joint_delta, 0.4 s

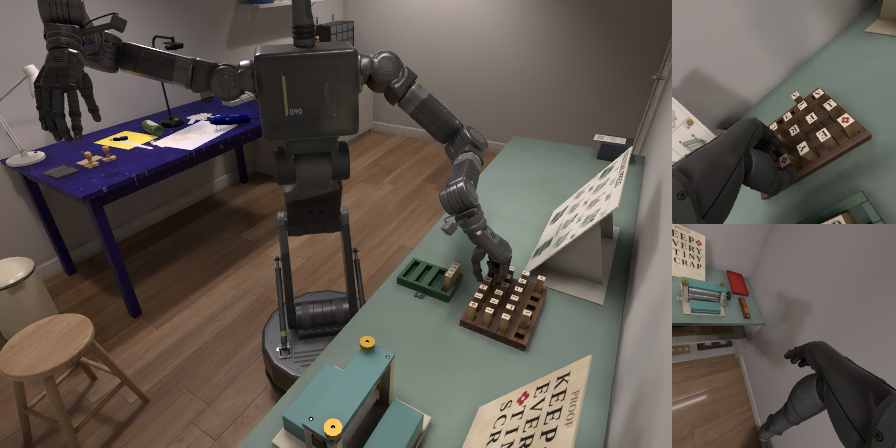R joints 10 107 15 101 102 -74 15, 394 -463 480, 0 0 -100, 100 0 0, 96, tips 15 -12 123, 21 106 124, 4 106 125, -13 107 122, -28 104 102. L joints 31 45 -41 91 17 -82 79, 501 382 58, 0 0 -100, -67 -74 0, 10, tips 15 -29 124, 15 -65 125, 7 -43 74, -10 -40 66, -21 -39 60. Torso joints 383. Base. Camera 1251 -74 722, -85 10 -52, 13 99 -3

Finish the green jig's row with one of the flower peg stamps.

L500500500501500500500495t500496500i500504500m500500500r500500500l500500500 B500500500
